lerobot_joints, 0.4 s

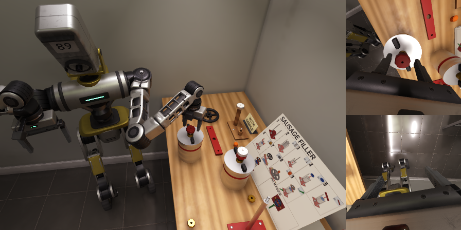R joints 136 50 -99 123 -51 97 -107, 295 -171 362, 0 0 -100, 0 -100 0, 110. L joints 72 -22 64 131 -89 -115 -155, 274 385 212, 0 0 -100, 76 65 0, 60. Torso joints 383. Base. Camera 864 66 891, -69 26 -67, 37 93 -1
{"right_j1.pos": 136.2, "right_j2.pos": 50.0, "right_j3.pos": -99.0, "right_j4.pos": 122.5, "right_j5.pos": -50.9, "right_j6.pos": 96.9, "right_j7.pos": -107.5, "right_grip.pos": 100, "left_j1.pos": 71.9, "left_j2.pos": -22.1, "left_j3.pos": 63.7, "left_j4.pos": 130.9, "left_j5.pos": -89.4, "left_j6.pos": -115.0, "left_j7.pos": -154.5, "left_grip.pos": 55, "t1.pos": 383.5, "forward.pos": 0.0, "left.pos": 0.0, "turn_left.pos": 0.0}

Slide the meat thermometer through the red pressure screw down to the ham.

{"right_j1.pos": 136.2, "right_j2.pos": 50.0, "right_j3.pos": -99.1, "right_j4.pos": 122.6, "right_j5.pos": -50.9, "right_j6.pos": 96.8, "right_j7.pos": -107.4, "right_grip.pos": 100, "left_j1.pos": 87.0, "left_j2.pos": -12.2, "left_j3.pos": 72.8, "left_j4.pos": 124.2, "left_j5.pos": -96.8, "left_j6.pos": -105.2, "left_j7.pos": -147.1, "left_grip.pos": 56, "t1.pos": 384.1, "forward.pos": 0.0, "left.pos": 0.0, "turn_left.pos": 0.0}
